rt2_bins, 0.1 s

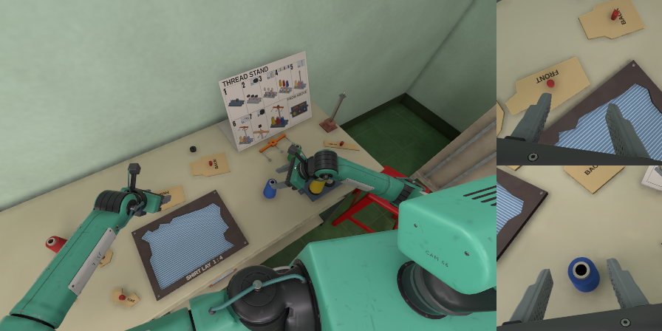R 482 79 136, 28 56 -78, 89 -45 0, 62. L 444 499 180, 51 -23 -83, -41 -91 0, 62. Base. Camera 51 298 913, 54 -13 -83, -16 -99 5

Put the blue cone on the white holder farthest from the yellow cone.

0 128 128 128 128 128 128 110 124 147 126 128 128 132 110 128 128 128
